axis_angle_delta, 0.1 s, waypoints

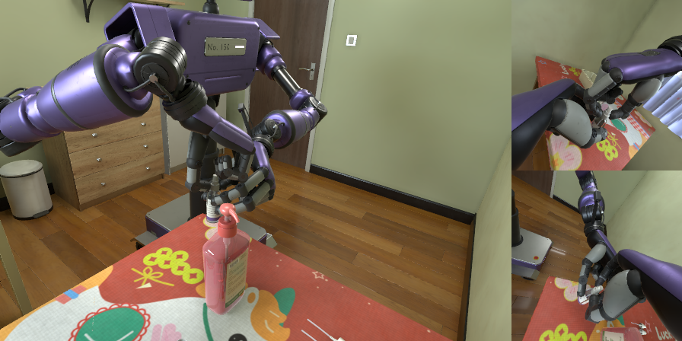R 593 -541 174, -2 -8 -100, 36 93 -9, 11, tips 30 55 195, 31 107 198, 11 77 123, -17 72 109, -38 71 98. L 590 -537 145, -26 -88 -39, -96 28 0, 29, tips 26 -53 218, 42 -107 218, 10 -110 219, -18 -75 98, -39 -73 89. Camera 1062 -1044 553, -51 75 -42, 81 59 6

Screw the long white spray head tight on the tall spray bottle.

right position: 0.0 0.1 0.1; rotation: 0.96 -0.22 -0.15 0.3; gripper: 0.3; thumb: -0.1 0.6 0.0; index: 0.0 -0.4 0.0; middle: -0.1 -0.1 0.7; ring: 0.0 -0.2 0.7; little: 0.1 -0.3 0.6
left position: -0.1 0.0 0.0; rotation: 0.21 0.53 0.82 0.4; gripper: 1.5; thumb: 0.3 -2.8 -0.8; index: -0.2 1.1 -0.3; middle: 0.1 1.3 -0.5; ring: 0.0 0.0 -0.1; little: 0.1 0.1 0.0
